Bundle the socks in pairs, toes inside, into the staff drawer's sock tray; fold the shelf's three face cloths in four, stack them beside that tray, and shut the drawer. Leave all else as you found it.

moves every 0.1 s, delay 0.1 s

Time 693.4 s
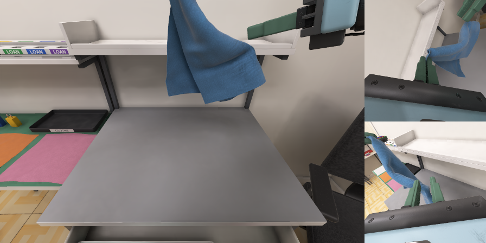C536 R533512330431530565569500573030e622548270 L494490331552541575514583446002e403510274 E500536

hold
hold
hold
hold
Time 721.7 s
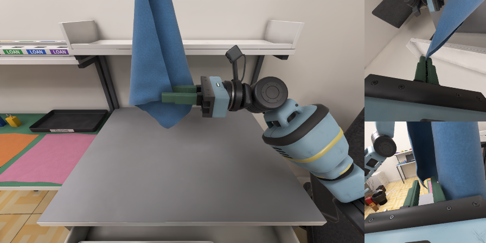C536 R490540324400498503503500600026e595581280 L489478335568562540430539559002e426511282 E500536

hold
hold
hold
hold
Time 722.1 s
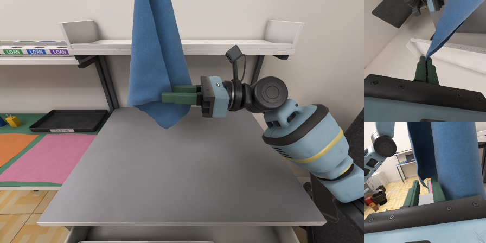C536 R490540324400498503503500600026e595581280 L489478335568562540430539559002e426511282 E500536

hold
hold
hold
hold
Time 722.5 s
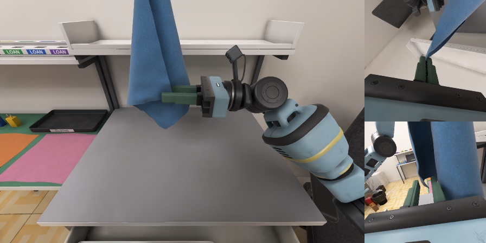C536 R490540324400498503503500600026e595581280 L489478335568562540430539559002e426511282 E500536

R501500500500500500494
R502500500500500500488
R502501500
hold
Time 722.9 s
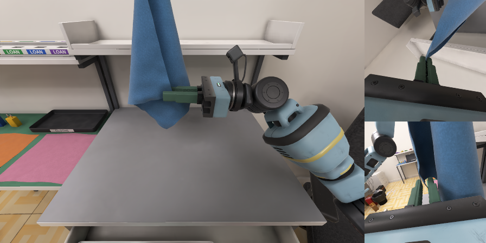C536 R490540324400498503503500600014e595581280 L489478335568562540430539559002e426511282 E500536

hold
R501500500500500500493
R501500500500500500493
R500500500500500500495
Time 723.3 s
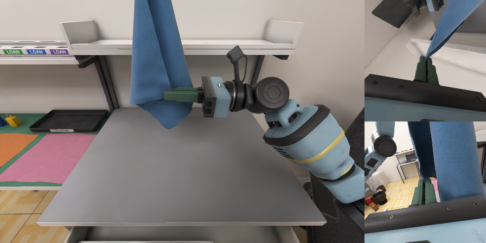C536 R490540324400498503503500600003e595582280 L489478335568562540430539559002e426511282 E500536

hold
hold
hold
hold
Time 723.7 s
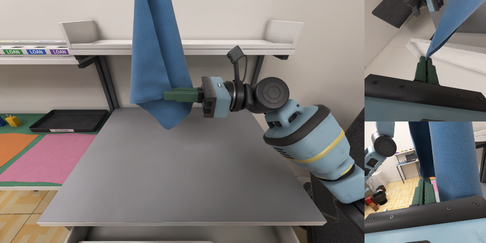C536 R490540324400498503503500600002e595582280 L489478335568562540430539559002e426511282 E500536

hold
hold
hold
hold
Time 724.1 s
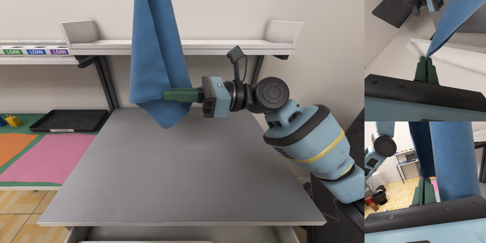C536 R490540324400498503503500600002e595582280 L489478335568562540430539559002e426511282 E500536

hold
hold
hold
hold
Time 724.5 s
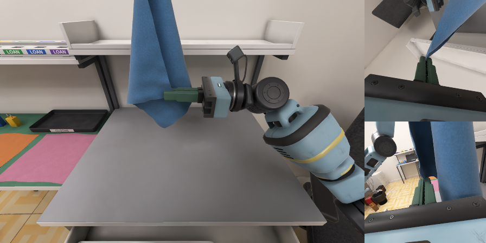C536 R490540324400498503503500600002e595582280 L489478335568562540430539559002e426511282 E500536

hold
hold
R503500499500500498500 L499500499499498500500
R505500499500500497500 L498501498498496499500
R508499498501501496500 L497502497497494499500
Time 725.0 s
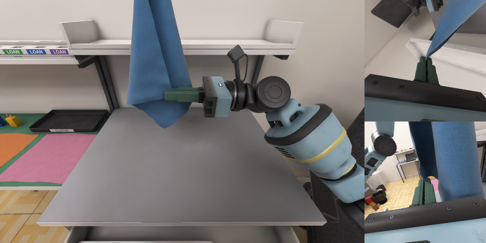C536 R491540324400500503503500600002e596581280 L489478335567562541429540557002e426511282 E500536

R510499498501501494500 L496503496495493498500
R512499498501501493500 L496503495494492498500
R513500497501501492500 L496504495494491498500
R513500497501501492500 L495505495494491498500
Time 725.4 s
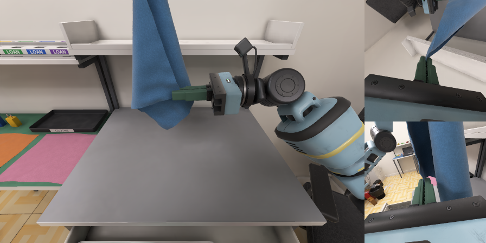C536 R496540323400509504504498600002e600577280 L487479333564563544424546546002e424512282 E500536

R513499497501501492500e514484498 L495505495494490498500
R512499497501501492500e513484498 L495505495494490498500
R513499497501501492500e511485498 L496505495494490498500
R513499497501501492500e510487498 L496506495493491498500
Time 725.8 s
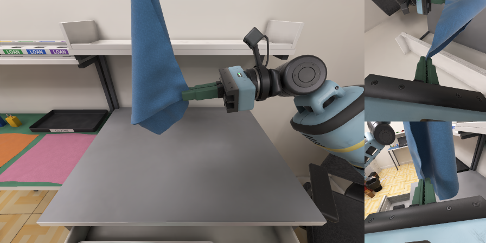C536 R501540322402520506505496600002e606571279 L485481331560565547420552530002e421513283 E500536

R512499497502500492500e509487498 L496507495493491498500
R512500497502501492500 L496507495494490498500
R512499497501501492500 L496506495494490499500
R512498497501501492500 L496507495494490499500
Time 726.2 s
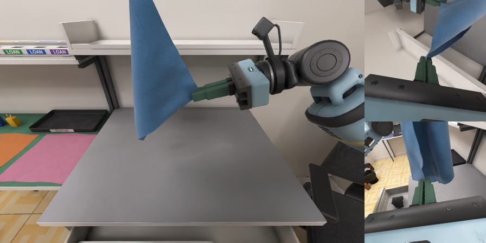C536 R506540321405532508506493600002e610565278 L484484328555568549418556514002e419514283 E500536

R512498498501501492500 L497508495494490498500e491499497
R511499497501501493500 L496509496494490498500e488497495
R511499497501501493500 L496509495494491498500e490498496
R511499497502501492500 L497509494494491498500e493501498
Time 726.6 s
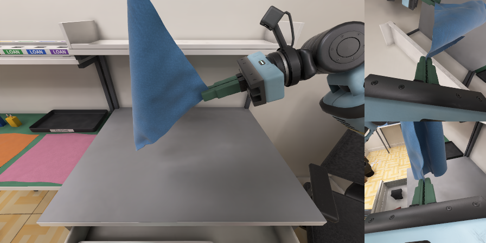C536 R511539320410542510507491599002e613560277 L482488327549571551419559496002e416514282 E500536

R512499497502501492500 L497510495493490498500e492500497
R511499497501501492500 L497510495493490498500e490498495
R511498497501501492500 L497510495494490498500e491499496
R511498497501501492500 L497511495494491498500
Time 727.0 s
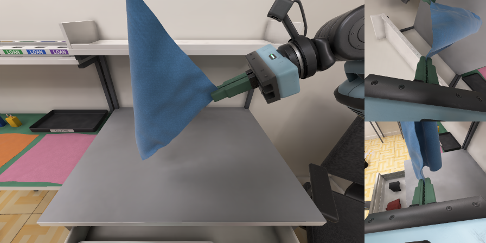C536 R516539318415552512507488599002e615555276 L481492324544574551423560479002e413513280 E500536

R511499497501501492500 L497512495494491498500
R510499498501501492500 L498512495494490498500
R510498497502501492500 L498511495494490498500e494499497
R510499497502501492500 L498511495493490498500e492495494
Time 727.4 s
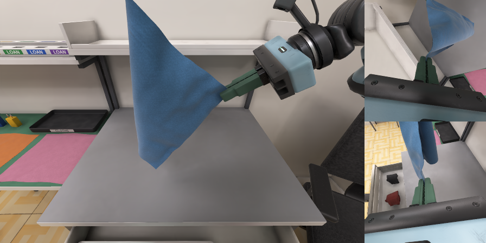C536 R521538317422561514507485599002e616551275 L480497322540577550429560463002e411515280 E500536

R510499497501501492500 L498511495494490498500e494497496
R510499497501501492500 L498512495494491498500e496502499
R510498497501501492500 L499513495494491498500
R509498497501501492500 L499513495494490498500
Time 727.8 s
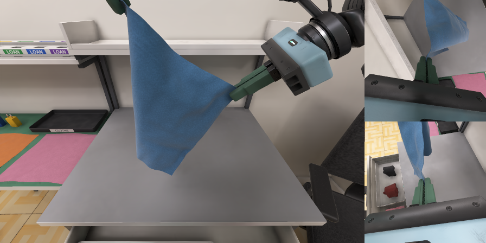C536 R525537316430570517506482598002e617546275 L479502320535580548438558448002e408514278 E500536

R509498497501501493500 L499513495494490498500
R509499497502501493500 L499514495493490498500e494500497
R509499497502501492500 L499514495493491498500e492495494
R509498497501501492500 L499513495494490498500
